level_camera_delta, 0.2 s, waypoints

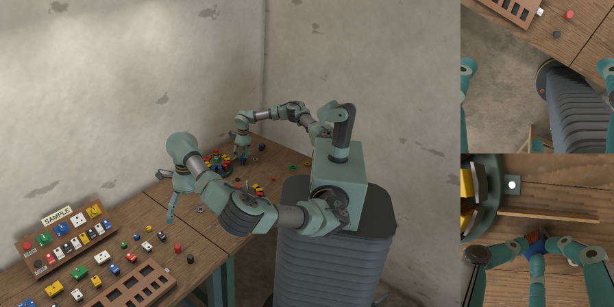R 49 1107 1652, 0 100 -1, 93 0 37, 15, tips 0 -20 147, 17 10 147, -7 4 142. L -151 779 871, 0 100 0, -29 0 96, 142, tips 0 82 147, 71 -41 147, -71 -41 147. Base. Camera 1159, -1 55 84, 100 2 0

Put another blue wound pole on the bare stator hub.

R501500501500500500516t500497500i503502500m482510506 L499500501500500500500 B500500500
